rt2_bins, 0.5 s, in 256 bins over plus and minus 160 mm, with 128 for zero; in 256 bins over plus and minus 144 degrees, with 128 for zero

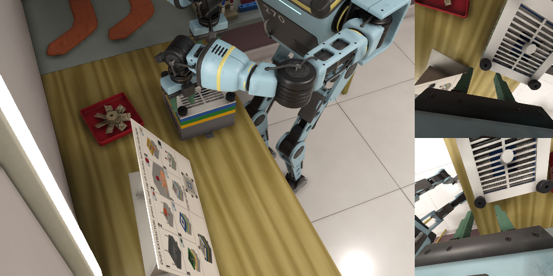R 330 -126 187, 0 0 -100, 94 -35 0, 48. L 536 -5 184, 0 -1 -100, -99 14 0, 48. Base. Camera 1068 720 1240, -39 -44 -81, -76 65 0

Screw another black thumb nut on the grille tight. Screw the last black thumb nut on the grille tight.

0 143 80 178 128 128 128 69 142 168 180 128 128 128 70 128 128 128
